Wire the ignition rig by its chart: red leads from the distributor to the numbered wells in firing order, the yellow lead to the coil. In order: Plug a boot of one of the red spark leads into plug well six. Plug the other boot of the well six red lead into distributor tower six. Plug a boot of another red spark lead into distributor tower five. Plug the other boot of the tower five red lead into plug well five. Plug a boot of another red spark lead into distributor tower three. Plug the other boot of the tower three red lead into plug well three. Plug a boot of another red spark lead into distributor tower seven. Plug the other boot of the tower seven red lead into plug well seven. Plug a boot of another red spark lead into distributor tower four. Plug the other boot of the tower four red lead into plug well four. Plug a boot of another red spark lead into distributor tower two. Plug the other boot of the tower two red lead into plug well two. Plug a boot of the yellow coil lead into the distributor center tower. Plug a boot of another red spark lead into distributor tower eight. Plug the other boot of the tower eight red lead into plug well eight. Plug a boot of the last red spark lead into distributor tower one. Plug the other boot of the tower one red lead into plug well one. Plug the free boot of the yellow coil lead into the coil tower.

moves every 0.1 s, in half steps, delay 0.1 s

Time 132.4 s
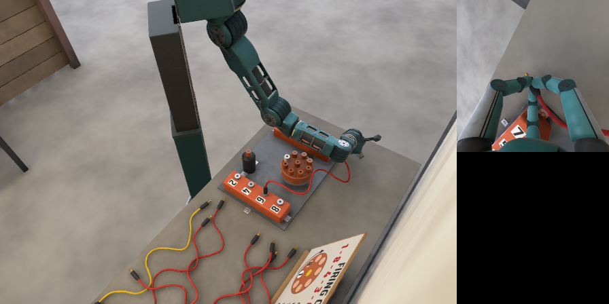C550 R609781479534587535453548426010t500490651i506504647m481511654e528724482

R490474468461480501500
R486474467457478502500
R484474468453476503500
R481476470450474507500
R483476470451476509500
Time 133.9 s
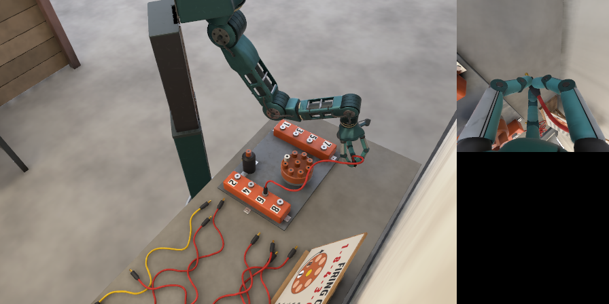C550 R601765453521583448501446416010t500490651i506504647m481511655e530726492

hold
hold
R500494500
R500482500e502484500
R500468500e502466500
R500454500e502454500
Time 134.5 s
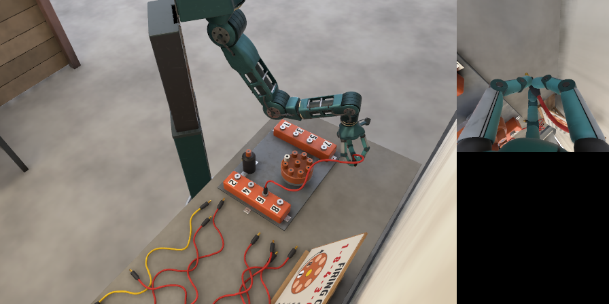C550 R601763453521582447501446416010t500490651i506504647m481511655e530725493

R500446502e502454498
R500446500e504456499
R500456500e502458498
R500460500e500458500
R500460500e500456500
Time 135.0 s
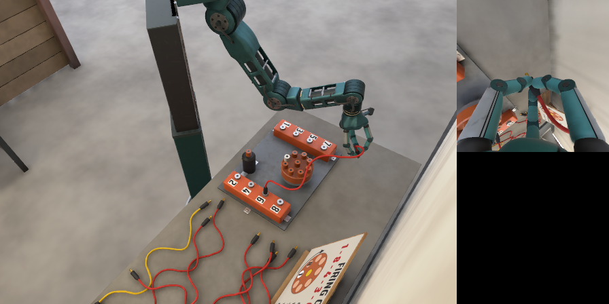C550 R601750453521582447501446416010t500490651i506504647m481511655e531713492

R500462500e500456500
R500474500e498462502
hold
R500498502
hold
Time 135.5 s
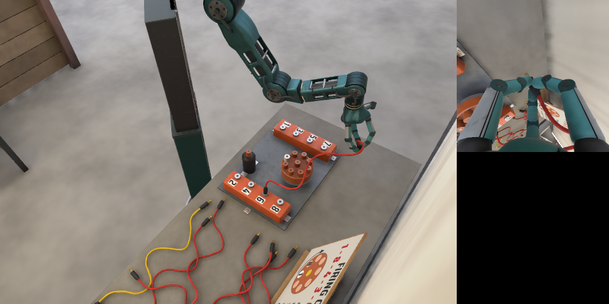C550 R601743453521582447501446416010t500490651i506504647m481511655e531704493

hold
hold
B499500500
B491500504
B479500510
B465500516
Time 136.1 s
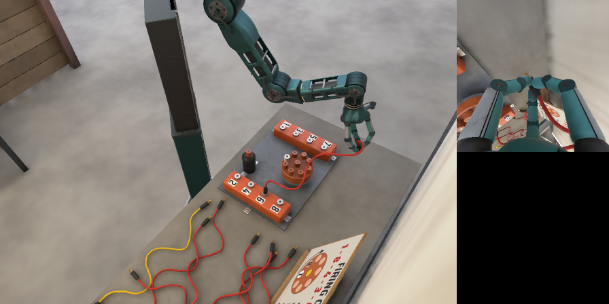C550 R601743454521582447501446416010t500490651i506504647m481511655e529704493

B454499521
B445499526
B439498529
B435498530
B435498530
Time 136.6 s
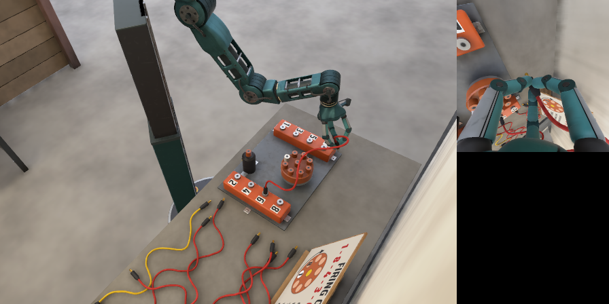C550 R580743459525582449508446416010t500490651i506504647m481511655e506704492

B438498527
B444499525
B452499521
B463499517
B476499512
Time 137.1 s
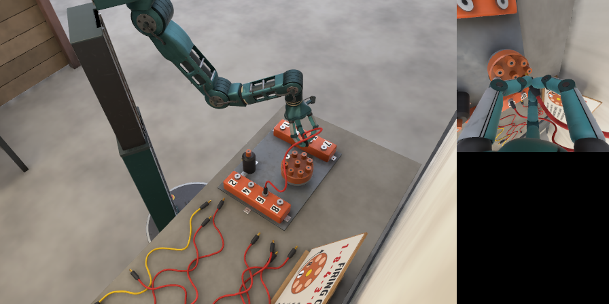C550 R553743463530582452516446418010t500490651i506504647m481511655e477704489

R508504501 B489500504
hold
hold
hold
hold
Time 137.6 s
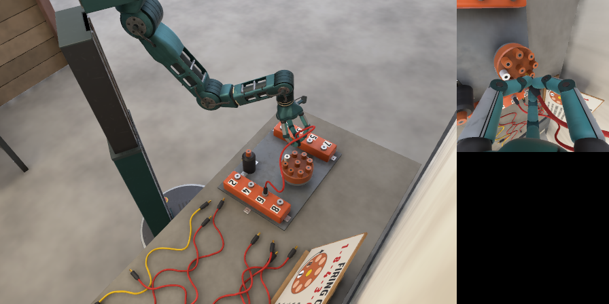C550 R549743464531582452518446418010t500490651i506504647m481511655e471704488

hold
hold
hold
hold
hold
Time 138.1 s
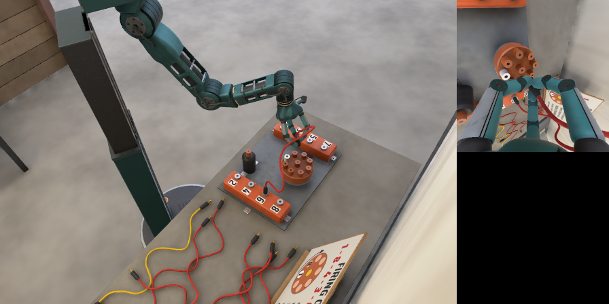C550 R548743464531582452518446418010t500490651i506504647m481511655e471704488

hold
hold
hold
R505502493497498504500
R513506484494498509500
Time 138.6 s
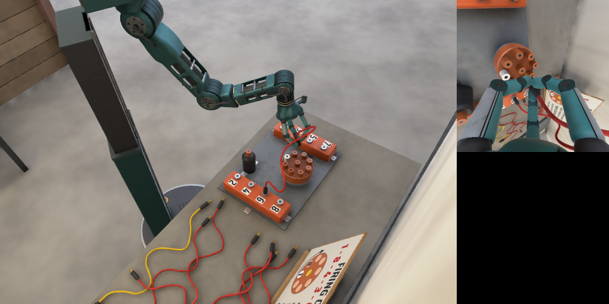C550 R548743464531582452518446418010t500490651i506504647m481511655e471704488

R519508475492496513500
R524508470489494516500
R527510462486494520500
R528512458486492522500
R523514462486490520500
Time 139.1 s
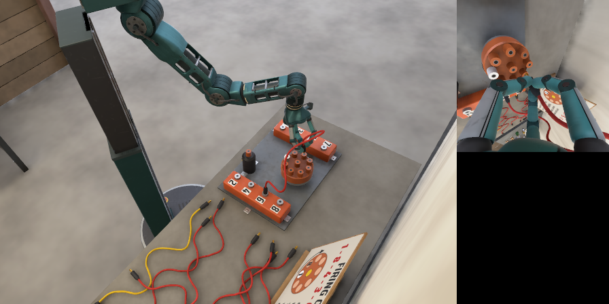C550 R553745457523581446528442424010t500490651i506504647m481511655e481697487

R518514471486492518500
R512516480492494511500
R506516489
R501514494500500502500
R500508498
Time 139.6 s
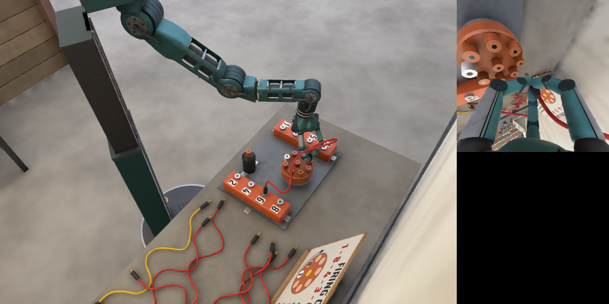C550 R557750450516579440540440431010t500490651i506504647m481511655e491688484

hold
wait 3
R500500500
hold
hold
hold
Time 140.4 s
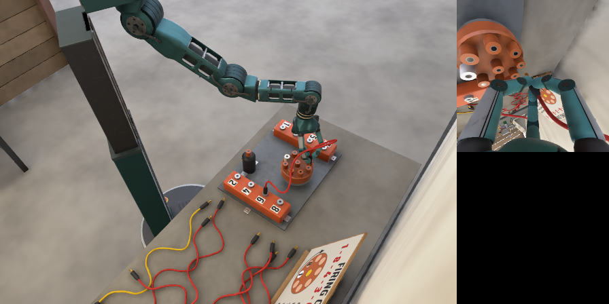C550 R558751449515579440540440431010t500490651i506504647m481511655e491687484

R500514502
R500526502502498498500
R500524502
R500514500
R500510502
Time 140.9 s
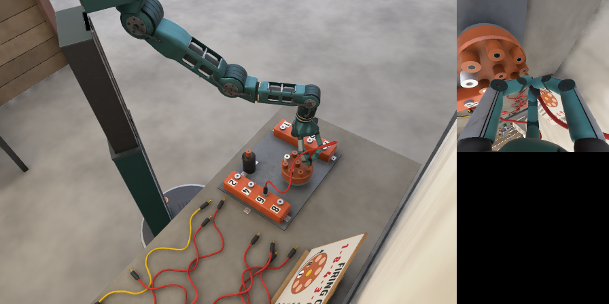C550 R558755450516579441540440431010t500490651i506504647m481511655e491687484

R500508502
R500510500
R502510500
R500510500
R500512500
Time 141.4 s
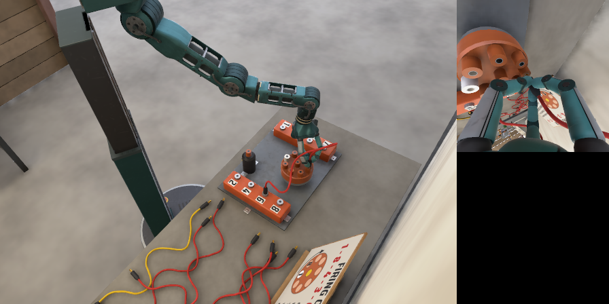C550 R558757450516579441540440431010t500490651i506504646m481511655e492686484

R500512498
R500512498
hold
Rt500497502
Rt500494504
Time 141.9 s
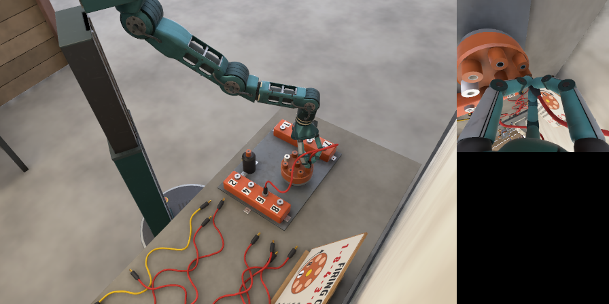C550 R558759450516579441540440431010t500490651i506504646m481511655e493685484

Rt500493505
Rt500493505
Rt500497502i486492489
Rt500500499i490494492m511493495
Rt500500499i496498498m504498499
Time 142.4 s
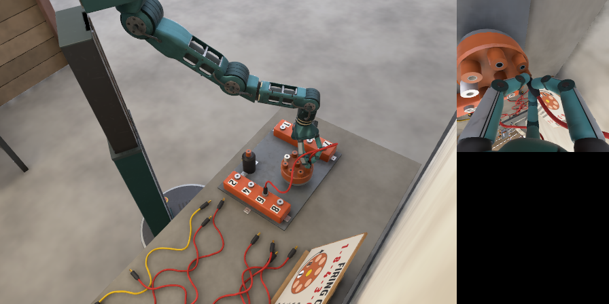C550 R558759450517579441540440431014t500484656i505503646m480512655e493685484

Rt500499500i501500500m499500500
Rt500498500i501501500
Rt500497500i502501500m499501499
R498502500t500497500i503502501m498501500
Rt500494499i507504502m496502499
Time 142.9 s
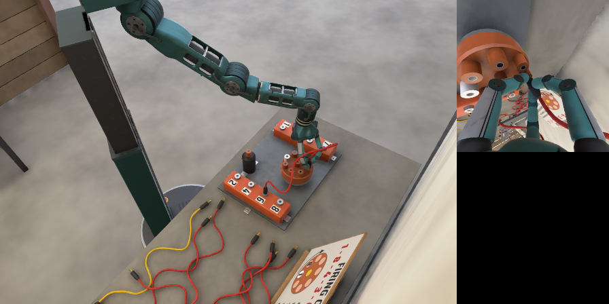C550 R558759450516579441540440431018t500482655i507504646m478513655e493685484

Ri513507505m499501499
Rt500498498i512507505m502499498
Ri507504504m505497499
R500498500500502500500t500502499i502501502m505497499
R498494500501506496500i499499501
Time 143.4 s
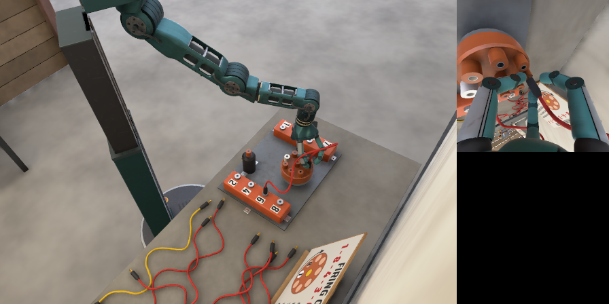C550 R558759450516579441540440431030t500478653i520511651m479512653e493685484

R496488499504512491500
R496484499504516489500m502499500
R496484499504516489500
R496486499504516489500
R496488497504514491500
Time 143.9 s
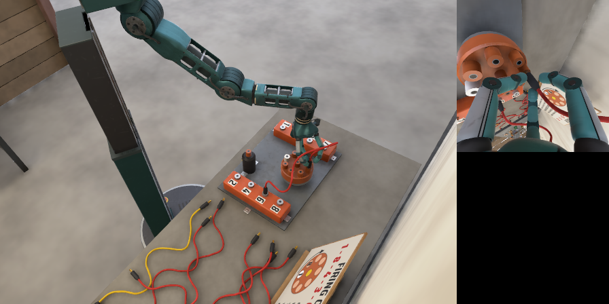C550 R557756450516580442527440425026t500479653i518511652m482510653e489689484

R498490498501510494500
hold
hold
hold
Ri486492496m515491494
Ri481489489m519489489
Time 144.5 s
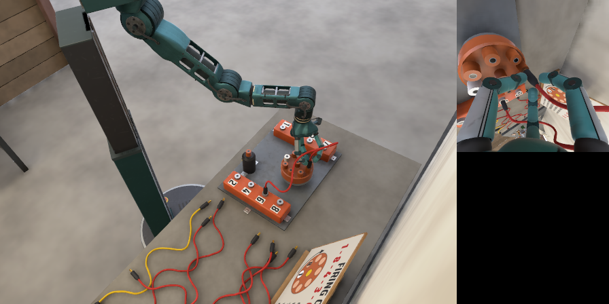C550 R556755449515580442520440423025t500479653i518510652m482510653e487691483

Ri482489489m519489489
Ri482490488m518490488
R500500502i482490487m518490487
hold
hold
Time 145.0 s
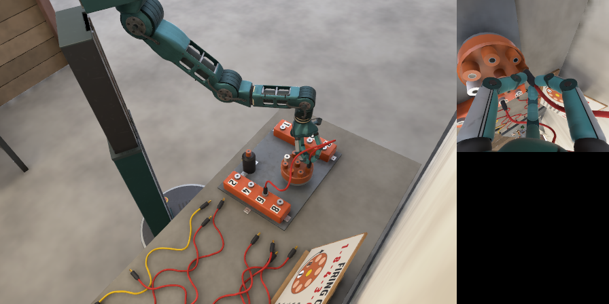C550 R556755449515580442520440423014t500479653i511506650m490506650e487691483

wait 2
R500504500
R501508496
R501516496
R501522496
R499528496
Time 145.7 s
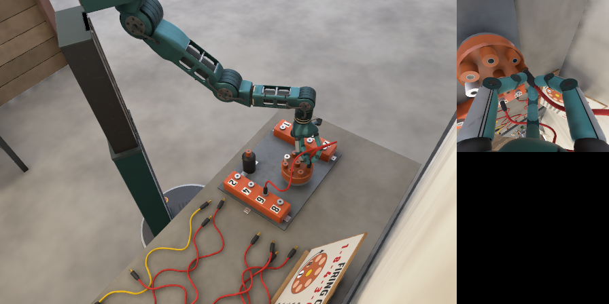C550 R557755449516579441520439423014t500479653i511506649m490506649e487691483

R499534496
R498532498
R500522498
R500512502
R497502504
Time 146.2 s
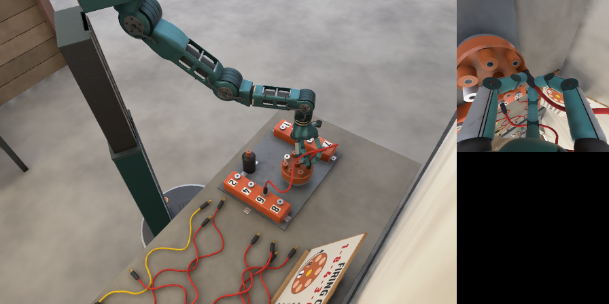C550 R557757448516579441519439423014t500479653i511506648m490506648e488690483

R499498506
R499494504
hold
hold
hold
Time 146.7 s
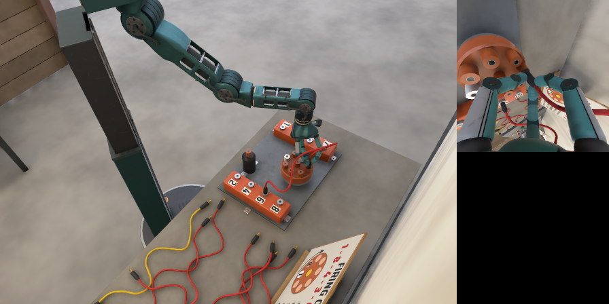C550 R557756449515580442520440423014t500479653i511506649m490506649e487691483

R500496502t500498500i511506505m488507505
Ri513507505m486508505
Ri514508505m484509505
Ri506503502m493504502
Ri499500500m501500500
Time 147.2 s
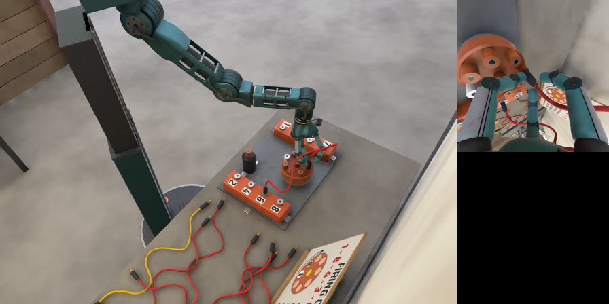C550 R557756449516580442520440423032t500477653i521512653m479512653e487691483

Ri497498499m504498499
hold
Rm502499499
hold
R496488509
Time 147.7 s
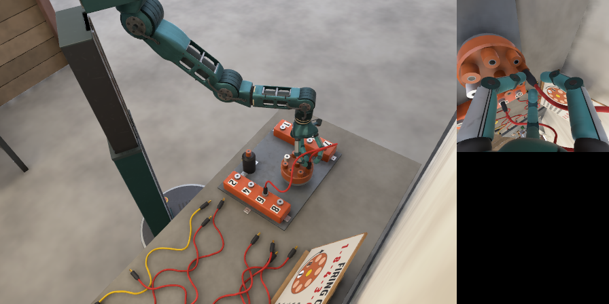C550 R557756449516580442520440423030t500477653i521512653m480512653e487691483

R494470523
R492448541
R491430557
R493424570500502498500
R499430581505504497500
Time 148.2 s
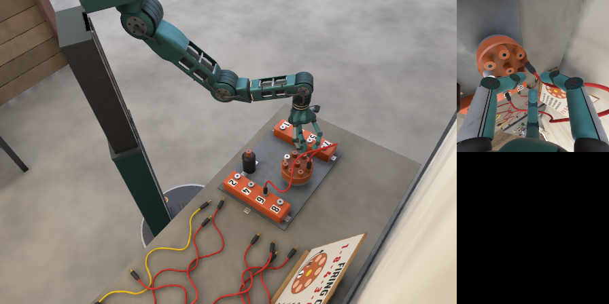C550 R555744459516580442520440423030t500477653i521512653m480512653e484694487

R499452581519510495500
R496480566540514495500
R486502552556516496500
R479508547562516497500
R473506548563514500500
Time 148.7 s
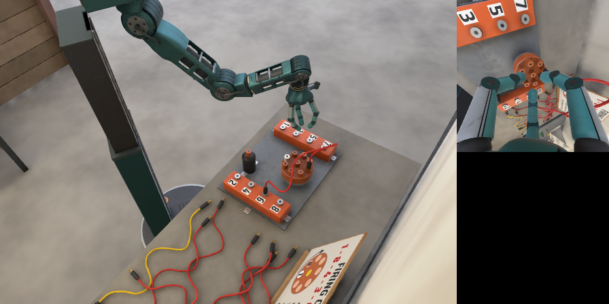C550 R553736477515593467509465407030t500477653i521512653m480512653e484695490

R466502549565512502500
R463498548564510504500
R459492547564506506500
R453488544564504506500
R449484543564504508500
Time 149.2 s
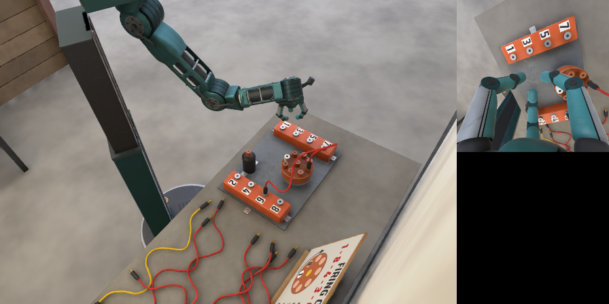C550 R543736492511597521501521402030t500477653i521512653m480512653e477699482

R451484542560506507500
R456484541554506506500
R463488534546504507500
R471490525534502504500
R483494515522502502500
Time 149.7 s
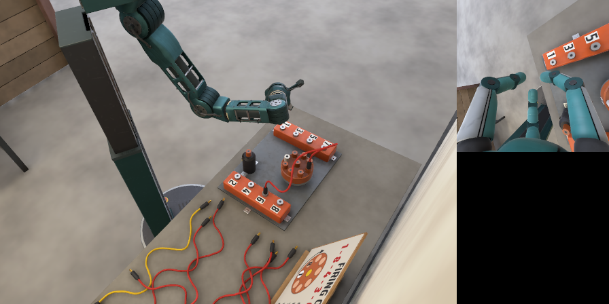C550 R531731503508578563495563423030t500477653i521512653m480512653e467705480

R493498507
hold
R500500500
hold
B500500498
B500500493
B500500485
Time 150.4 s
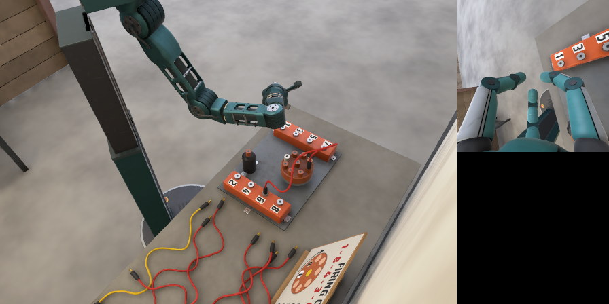C550 R530730504508573568494568427030t500477653i521512653m480512653e464706480

B500500476
R500500498 B500500469
B500500461
B500500454
B500500447
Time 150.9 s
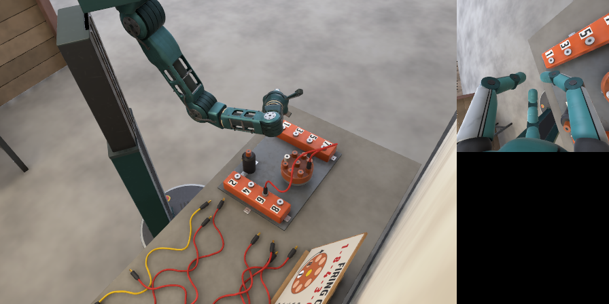C550 R531730493514573566487568428030t500477653i521512653m480512653e463706475

R500500498 B500500442
B500500436
B500500431
R498500500502502500500 B500500425
B500500422
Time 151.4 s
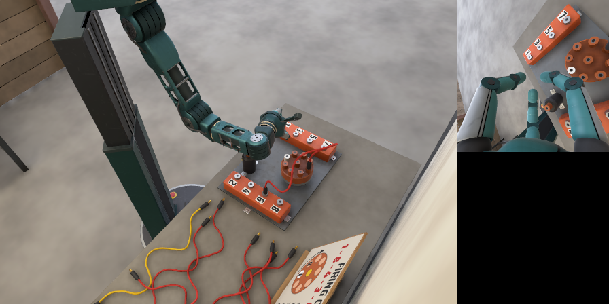C550 R529730466528573562472568432030t500477653i521512653m480512653e459706463

R498500500500500500500 B500500419
B500500416
B500500414
B500500414
B500500414
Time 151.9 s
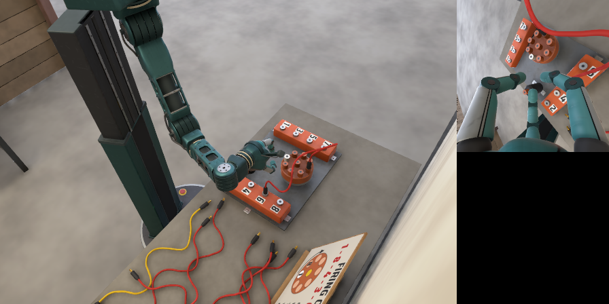C550 R516730432545573551453568444030t500477653i521512653m480512653e449706450

B500500413
B500500415
B500500418
B500500420
B500500423
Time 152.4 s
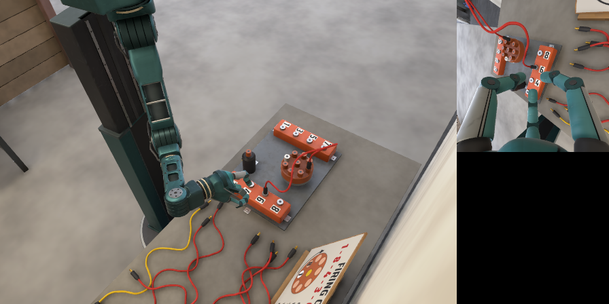C550 R494730402559573535438568461030t500477653i521512653m480512653e435706439

B500500428
B500500433
B500500439
R502500500 B500500445
B500500451
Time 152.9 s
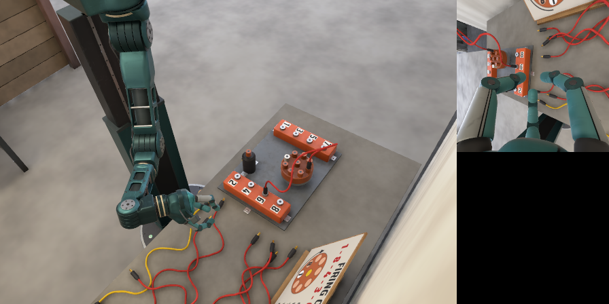C550 R468730383566573518430568478030t500477653i521512653m480512653e421706435

B500500458
B501500466
B501500473
R502500500 B500500481
B499500489
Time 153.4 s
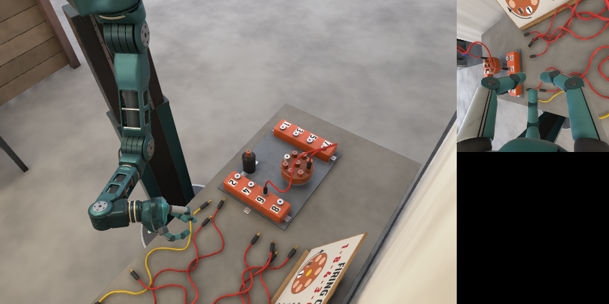C550 R453730376568573509428568489030t500477653i521512653m480512653e413706433

R504500503 B503500496
B514500500
R502500498 B527500501
B534500500
B531500500
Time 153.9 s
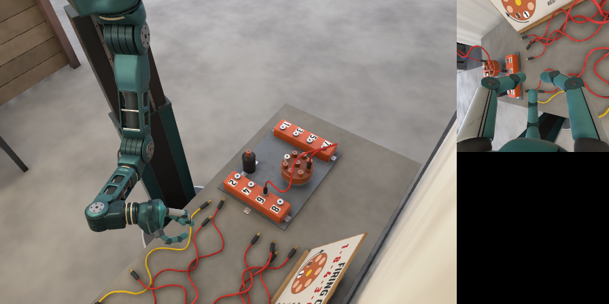C550 R453730372568573507428568490030t500477653i521512653m480512653e415706429

B518500500
hold
hold
hold
hold
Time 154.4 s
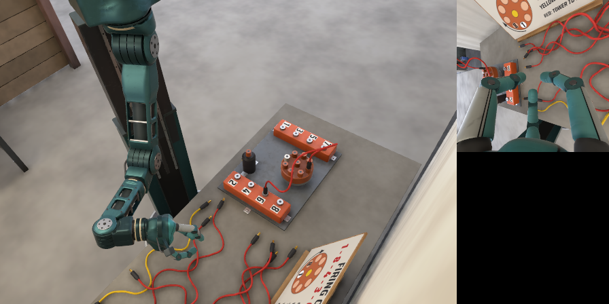C550 R459731363568573508427568490030t500477653i521512653m480512653e420706422

hold
hold
hold
hold
hold
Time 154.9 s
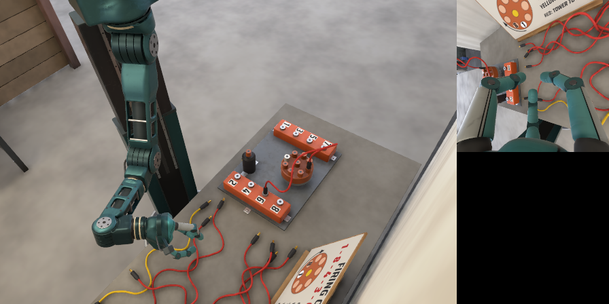C550 R459731363568573507427568490030t500477653i521512653m480512653e420706422

hold
R502504498
R503514496e500510500
R502526498e500526500
R500538500e500538500
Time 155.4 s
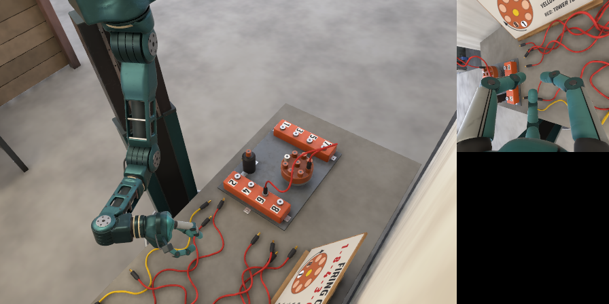C550 R458731363568573507428568490030t500477653i521512653m480512653e420707422

R498546502e500542500
R498552502e500542500
R500548500e500542500
R502542498e500542500
R502540498e500542500
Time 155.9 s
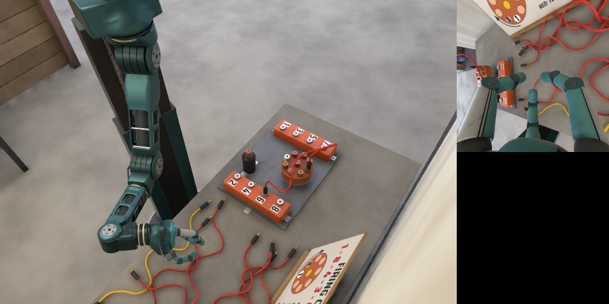C550 R458743364568573507428568490030t500477653i521512653m480512653e420717422

R500540500e500542500
R500540502e500542500
R500540502e500542500
R500540500e500542500
R500542500e500542500
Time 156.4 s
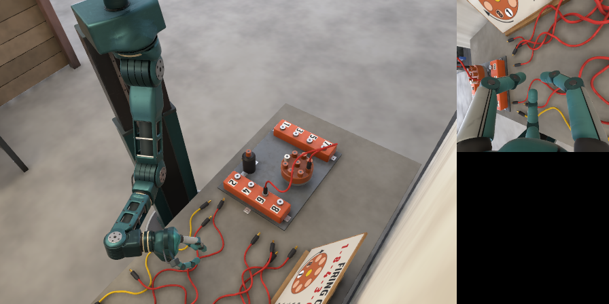C550 R458754364568573507428568490030t500477653i521512653m480512653e420729422

R500538500e500542500
R500530500e500542498
R500516500e500528498
hold
hold
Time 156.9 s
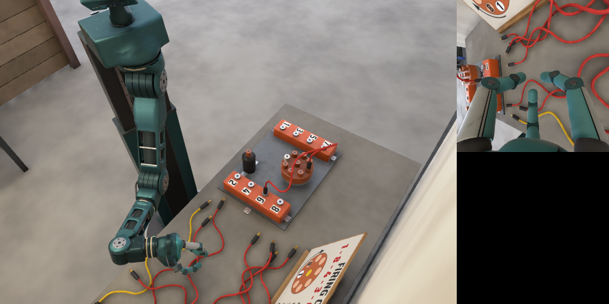C550 R458763364568573507428568490030t500477653i521512653m480512653e420739422

R500502500
hold
hold
R511506506500496500500
R528514513500488500500
R550522524502480500500
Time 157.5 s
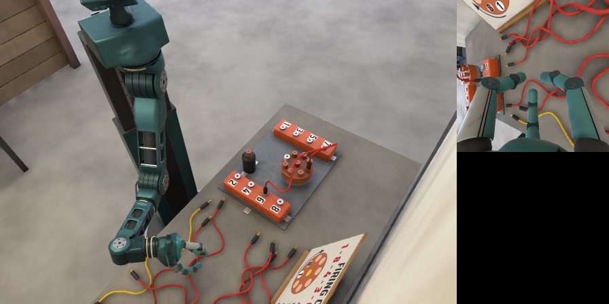C550 R459763364568573508428568489030t500477653i521512653m480512653e420739422

R565528533502474498500
R578532539502470498500
R585534544502468498500
R583532544500468500500
R577530543500470500500
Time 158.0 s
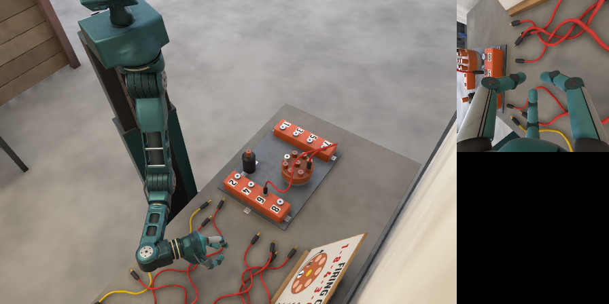C550 R477771373564572525433569474030t500477653i521512653m480512653e428738420

R564524538500476498500
R547518531500480498500
R531512520500484500500
R516506511500490500500
R507502505
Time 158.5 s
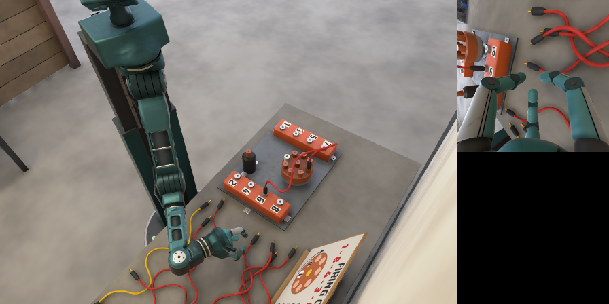C550 R492776383558572538440569460030t500477653i521512653m480512653e436736417

hold
hold
hold
hold
R515514507t500501500i499499500m501500500
R532528516t500505499i494497498m505497498
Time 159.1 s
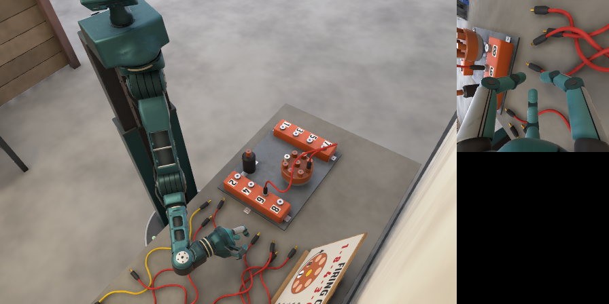C550 R492777383557572539441569459030t500477653i521512653m480512653e436736417

R541536522t500502500i498499500m502499500
R541538522t500504499i494497498m505497498
R533538518t500499501i501500501m499500501
R522534514t500499500
R510526510i502501501
